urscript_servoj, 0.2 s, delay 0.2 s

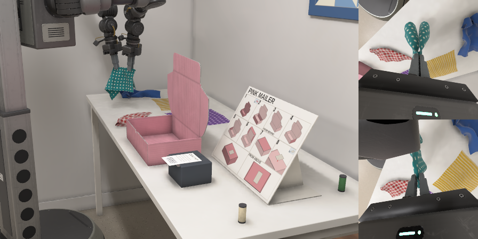R joints 95 9 -111 95 -58 5 63, 506 -29 1003, -1 19 -98, 92 38 6, 8. L joints 91 13 -104 108 -69 -10 116, 475 49 1003, 11 -14 -98, 92 38 5, 2. Torso joints 856. Base. Camera -785 -1880 1412, 63 72 -29, 75 -66 1
servoj([1.6624, 0.1654, -1.9452, 1.6528, -1.0203, 0.0911, 1.0957]) # right
rq_move(236) # right
servoj([1.5840, 0.2260, -1.8096, 1.8780, -1.2071, -0.1770, 2.0181]) # left
rq_move(251) # left
set_torso([0.856])
set_base([0.000, 0.000, 0.0000])

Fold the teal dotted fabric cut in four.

servoj([1.6506, 0.2001, -1.9416, 1.7486, -1.0250, 0.0439, 1.1342]) # right
rq_move(240) # right
servoj([1.5664, 0.1929, -1.8096, 1.9455, -1.2284, -0.2278, 2.1228]) # left
rq_move(248) # left
set_base([0.000, 0.000, 0.0004])
